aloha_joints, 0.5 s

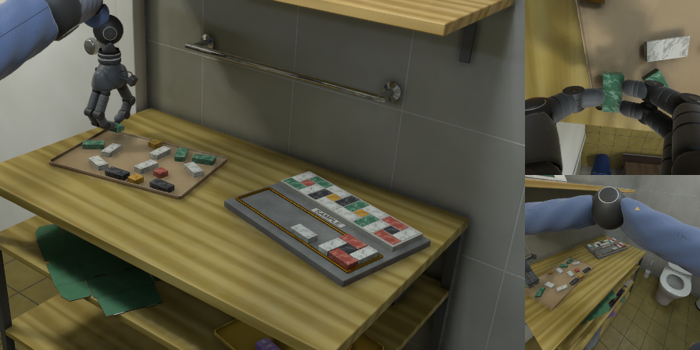R joints 107 -10 -122 49 -73 35 -39, 946 171 47, 0 0 -100, -99 -15 0, 20, tips 0 -22 159, 15 20 160, -15 21 160. Torso joints 540. Base. Camera -149 -1284 793, 69 57 -44, 66 -75 5
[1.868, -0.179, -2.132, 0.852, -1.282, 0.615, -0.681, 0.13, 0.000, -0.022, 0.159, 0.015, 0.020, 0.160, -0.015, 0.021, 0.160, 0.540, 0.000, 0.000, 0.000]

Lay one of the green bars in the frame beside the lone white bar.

[1.921, 0.002, -2.115, 1.052, -1.263, 0.570, -0.383, 0.03, 0.000, -0.019, 0.157, 0.015, 0.018, 0.159, -0.015, 0.018, 0.159, 0.540, 0.000, 0.000, 0.001]
